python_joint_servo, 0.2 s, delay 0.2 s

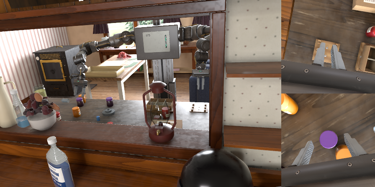R joints 24 80 -34 103 -61 -25 -59, 456 -593 95, 39 -14 -91, -35 -94 0, 76. L joints 107 54 -121 122 -57 -23 -32, 526 344 171, 43 -3 -90, -7 -100 0, 16. Torso joints 870. Camera 2032 355 753, -89 -25 -37, -23 97 -10
right.servo_j([0.414, 1.402, -0.591, 1.804, -1.072, -0.430, -1.024])
right.gripper.move(0.076)
left.servo_j([1.874, 0.943, -2.118, 2.124, -0.996, -0.394, -0.551])
left.gripper.move(0.016)
torso.move(0.870)

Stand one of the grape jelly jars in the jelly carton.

right.servo_j([0.398, 1.360, -0.608, 1.755, -1.029, -0.461, -1.076])
